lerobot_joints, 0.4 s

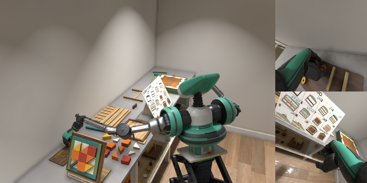R joints 57 51 -17 112 71 -92 2, 532 -233 148, -1 0 -100, 82 58 0, 14, tips 15 26 125, 15 67 126, 7 43 74, -10 40 66, -22 39 59. L joints 49 68 0 39 23 -72 49, 386 850 22, 1 0 -100, 5 -100 0, 14, tips 15 -27 125, 15 -67 125, 6 -43 74, -10 -40 66, -21 -39 59. Torso joints 158. Base. Camera -1050 807 1089, 85 -29 -43, -32 -95 0
{"right_j1.pos": 57.3, "right_j2.pos": 50.8, "right_j3.pos": -17.5, "right_j4.pos": 112.3, "right_j5.pos": 71.4, "right_j6.pos": -91.9, "right_j7.pos": 1.7, "right_grip.pos": 14, "right_thumb_x.pos": 15.3, "right_thumb_y.pos": 26.4, "right_thumb_z.pos": 124.8, "right_index_x.pos": 14.9, "right_index_y.pos": 67.2, "right_index_z.pos": 125.6, "right_middle_x.pos": 6.6, "right_middle_y.pos": 43.2, "right_middle_z.pos": 73.8, "right_ring_x.pos": -10.1, "right_ring_y.pos": 40.2, "right_ring_z.pos": 66.0, "right_little_x.pos": -21.7, "right_little_y.pos": 39.1, "right_little_z.pos": 59.2, "left_j1.pos": 49.3, "left_j2.pos": 68.3, "left_j3.pos": -0.5, "left_j4.pos": 39.1, "left_j5.pos": 23.1, "left_j6.pos": -71.8, "left_j7.pos": 49.0, "left_grip.pos": 14, "left_thumb_x.pos": 15.1, "left_thumb_y.pos": -26.6, "left_thumb_z.pos": 124.6, "left_index_x.pos": 15.3, "left_index_y.pos": -67.1, "left_index_z.pos": 125.3, "left_middle_x.pos": 6.1, "left_middle_y.pos": -43.3, "left_middle_z.pos": 74.2, "left_ring_x.pos": -10.0, "left_ring_y.pos": -40.2, "left_ring_z.pos": 66.1, "left_little_x.pos": -21.1, "left_little_y.pos": -38.7, "left_little_z.pos": 59.2, "t1.pos": 158.2, "forward.pos": 0.0, "left.pos": 0.0, "turn_left.pos": 0.0}

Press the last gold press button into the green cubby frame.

{"right_j1.pos": 57.3, "right_j2.pos": 50.8, "right_j3.pos": -17.5, "right_j4.pos": 112.3, "right_j5.pos": 71.4, "right_j6.pos": -91.9, "right_j7.pos": 1.7, "right_grip.pos": 14, "right_thumb_x.pos": 15.2, "right_thumb_y.pos": 26.6, "right_thumb_z.pos": 124.8, "right_index_x.pos": 14.5, "right_index_y.pos": 67.4, "right_index_z.pos": 125.5, "right_middle_x.pos": 6.5, "right_middle_y.pos": 43.5, "right_middle_z.pos": 73.8, "right_ring_x.pos": -10.1, "right_ring_y.pos": 40.3, "right_ring_z.pos": 66.2, "right_little_x.pos": -21.3, "right_little_y.pos": 39.6, "right_little_z.pos": 58.8, "left_j1.pos": 49.3, "left_j2.pos": 68.3, "left_j3.pos": -0.5, "left_j4.pos": 39.2, "left_j5.pos": 23.1, "left_j6.pos": -71.8, "left_j7.pos": 49.0, "left_grip.pos": 4, "left_thumb_x.pos": 15.1, "left_thumb_y.pos": -34.0, "left_thumb_z.pos": 124.7, "left_index_x.pos": 15.3, "left_index_y.pos": -61.0, "left_index_z.pos": 125.4, "left_middle_x.pos": 6.0, "left_middle_y.pos": -43.5, "left_middle_z.pos": 74.5, "left_ring_x.pos": -10.1, "left_ring_y.pos": -40.2, "left_ring_z.pos": 66.1, "left_little_x.pos": -20.8, "left_little_y.pos": -38.6, "left_little_z.pos": 59.2, "t1.pos": 158.3, "forward.pos": 0.0, "left.pos": 0.0, "turn_left.pos": 0.0}
